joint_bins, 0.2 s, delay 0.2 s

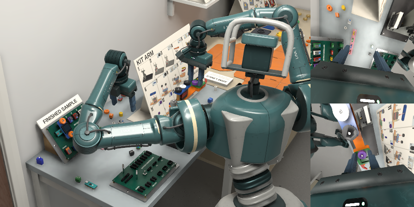R joints 148 -4 -116 89 -27 75 123, 333 80 1015, -1 0 -100, 82 58 -1, 33. L joints 136 92 -103 124 -70 107 -9, 308 368 972, 13 -13 -98, -73 -68 -1, 72. Torso joints 253. Base. Camera -1143 664 1935, 81 -23 -54, -27 -96 0

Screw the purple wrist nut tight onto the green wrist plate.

112 133 146 128 108 139 58 75 128 128 128 128 128 128 128 168 128 128 128 128
